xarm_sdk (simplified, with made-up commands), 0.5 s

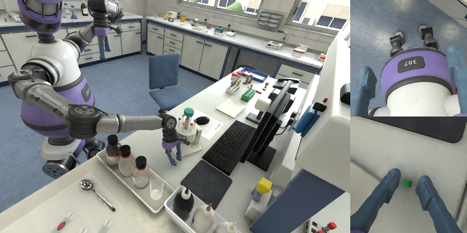R 665 -412 934, 28 -27 -92, -71 -71 -1, 25. L 307 -29 1295, 0 0 -100, 0 -100 0, 100. Camera 531 -937 1609, 15 78 -61, 99 -10 11
right.set_servo_cartesian([665.1, -412.3, 934.3, -179.7, -23.0, -45.0])
right.set_gripper_position(209)
left.set_servo_cartesian([307.2, -28.6, 1294.8, 179.9, 0.0, 0.1])
left.set_gripper_position(850)

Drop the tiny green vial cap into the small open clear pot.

right.set_servo_cartesian([666.8, -414.5, 917.6, -179.4, -26.0, -45.1])
left.set_servo_cartesian([307.0, -28.7, 1294.8, 179.9, 0.0, 0.1])
